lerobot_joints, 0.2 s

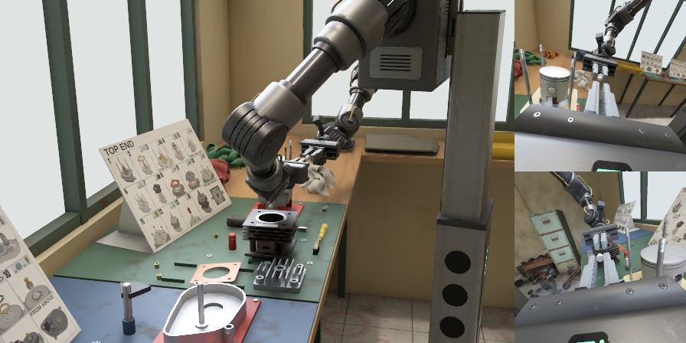R joints 43 38 -111 100 17 30 -141, 323 -20 990, -2 100 0, 100 2 0, 13. L joints 38 45 -102 102 11 32 -145, 322 57 995, 1 -100 0, -100 -1 0, 6. Torso joints 922. Base. Camera -261 1545 1435, 41 -87 -28, -90 -43 -1
{"right_j1.pos": 43.4, "right_j2.pos": 38.5, "right_j3.pos": -111.0, "right_j4.pos": 100.0, "right_j5.pos": 17.4, "right_j6.pos": 29.8, "right_j7.pos": -141.4, "right_grip.pos": 12, "left_j1.pos": 37.7, "left_j2.pos": 44.9, "left_j3.pos": -101.8, "left_j4.pos": 102.4, "left_j5.pos": 10.6, "left_j6.pos": 32.2, "left_j7.pos": -144.7, "left_grip.pos": 6, "t1.pos": 922.4, "forward.pos": 0.0, "left.pos": 0.0, "turn_left.pos": 0.0}

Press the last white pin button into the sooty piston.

{"right_j1.pos": 45.5, "right_j2.pos": 41.3, "right_j3.pos": -111.0, "right_j4.pos": 92.9, "right_j5.pos": 15.4, "right_j6.pos": 41.8, "right_j7.pos": -139.0, "right_grip.pos": 10, "left_j1.pos": 36.7, "left_j2.pos": 44.2, "left_j3.pos": -98.8, "left_j4.pos": 98.3, "left_j5.pos": 12.9, "left_j6.pos": 32.7, "left_j7.pos": -141.8, "left_grip.pos": 7, "t1.pos": 922.3, "forward.pos": 0.0, "left.pos": 0.0, "turn_left.pos": 0.0}
